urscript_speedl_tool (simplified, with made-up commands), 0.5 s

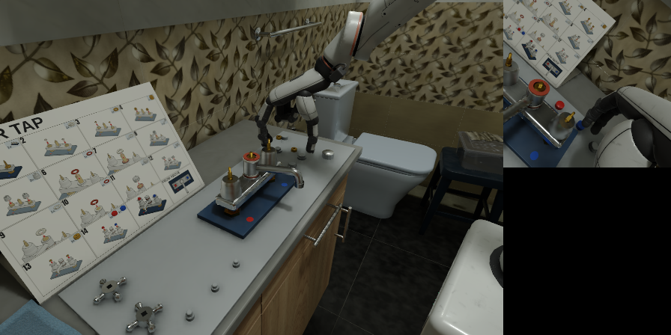R 84 337 690, -1 100 0, -92 -1 40, 96, tips 22 2 177, 34 121 178, 9 119 178, -14 57 94, -30 56 84. Base. Camera 453, -1 52 86, 100 2 0

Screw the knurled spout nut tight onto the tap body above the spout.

speedl(in_tool([-0.188, -0.091, 0.070, -0.01, 0.00, -0.01]), a=5)
rq_move(139)
set_thumb([0.000, 0.035, 0.000])
set_index([0.000, -0.025, 0.000])
set_middle([0.000, -0.019, 0.000])
set_ring([0.000, 0.000, 0.000])
set_little([0.000, 0.000, 0.000])
set_base([0.000, 0.000, 0.000])
